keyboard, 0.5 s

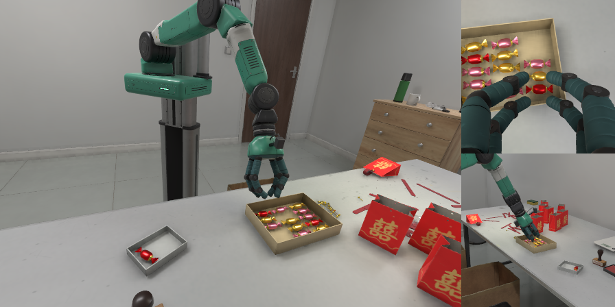R 123 315 502, 11 88 -46, -95 -3 -30, 20, tips 18 -18 147, 18 18 146, -18 18 147, -18 -18 147. Camera 393, 3 39 92, 100 -8 0

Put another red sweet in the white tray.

> d4 f23 s14 k1 j2
